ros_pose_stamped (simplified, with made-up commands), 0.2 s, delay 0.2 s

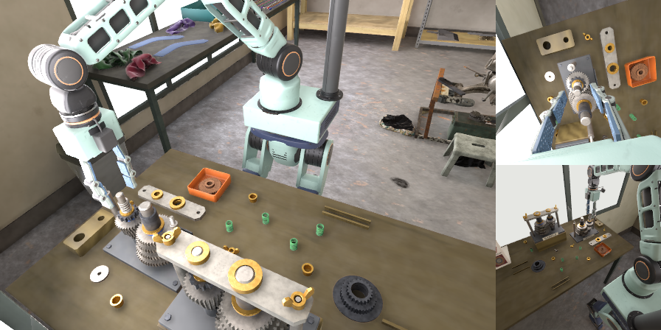R 600 -128 198, 0 0 -100, -100 -1 0, 57. Base. Camera 855 392 649, -64 -42 -64, -50 87 -7
pose: {position: {x: 0.6002, y: -0.1283, z: 0.1983}, orientation: {x: -0.712, y: 0.702, z: -0.002, w: 0.001}}
gripper: {position: 0.0574}
base: {forward: 0.0000, left: 0.0000, turn_left: 0.000}

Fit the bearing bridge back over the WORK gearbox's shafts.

pose: {position: {x: 0.5533, y: -0.1414, z: 0.2150}, orientation: {x: -0.712, y: 0.702, z: -0.001, w: 0.000}}
gripper: {position: 0.0635}
base: {forward: 0.0000, left: 0.0001, turn_left: 0.000}
